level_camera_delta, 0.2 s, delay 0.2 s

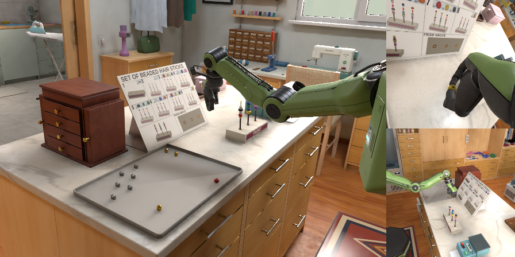R 83 412 1252, 11 97 -21, -10 22 97, 1, tips 18 34 106, 18 57 108, 7 44 64, -10 42 58. Base. Camera 551, 1 36 93, 100 -4 0

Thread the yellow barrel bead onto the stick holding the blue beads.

R578474560509531501499t500504499i501496498m500500500r500500500 B500500500
